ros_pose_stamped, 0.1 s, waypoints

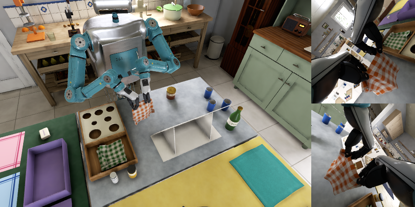R 459 -104 202, 14 2 -99, 81 58 12, 0, tips 16 39 125, 21 54 126, 4 51 126. L 448 -17 199, 13 2 -99, -94 33 -12, 0, tips 15 -42 124, 21 -57 125, 3 -52 125. Base. Camera 1077 -353 928, -58 37 -73, 53 85 2
right_pose: {position: {x: 0.4588, y: -0.1041, z: 0.2015}, orientation: {x: 0.457, y: 0.887, z: 0.039, w: 0.058}}
right_gripper: {position: 0.0000}
right_thumb: {thumb_x: 0.0160, thumb_y: 0.0388, thumb_z: 0.1250}
right_index: {index_x: 0.0206, index_y: 0.0541, index_z: 0.1256}
right_middle: {middle_x: 0.0036, middle_y: 0.0512, middle_z: 0.1264}
left_pose: {position: {x: 0.4484, y: -0.0166, z: 0.1985}, orientation: {x: -0.579, y: 0.813, z: -0.030, w: 0.059}}
left_gripper: {position: 0.0000}
left_thumb: {thumb_x: 0.0155, thumb_y: -0.0421, thumb_z: 0.1242}
left_index: {index_x: 0.0207, index_y: -0.0566, index_z: 0.1247}
left_middle: {middle_x: 0.0032, middle_y: -0.0522, middle_z: 0.1254}
base: {forward: 0.0000, left: 0.0000, turn_left: 0.000}

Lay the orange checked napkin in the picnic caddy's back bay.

right_pose: {position: {x: 0.4595, y: -0.1071, z: 0.2021}, orientation: {x: 0.457, y: 0.886, z: 0.040, w: 0.058}}
right_thumb: {thumb_x: 0.0167, thumb_y: 0.0542, thumb_z: 0.1196}
right_index: {index_x: 0.0201, index_y: 0.0454, index_z: 0.1223}
right_middle: {middle_x: 0.0049, middle_y: 0.0448, middle_z: 0.1235}
left_pose: {position: {x: 0.4480, y: -0.0189, z: 0.1984}, orientation: {x: -0.578, y: 0.814, z: -0.029, w: 0.060}}
left_gripper: {position: 0.0005}
left_thumb: {thumb_x: 0.0162, thumb_y: -0.0554, thumb_z: 0.1189}
left_index: {index_x: 0.0202, index_y: -0.0492, index_z: 0.1220}
left_middle: {middle_x: 0.0040, middle_y: -0.0466, middle_z: 0.1228}
base: {forward: -0.0020, left: -0.0276, turn_left: -0.060}
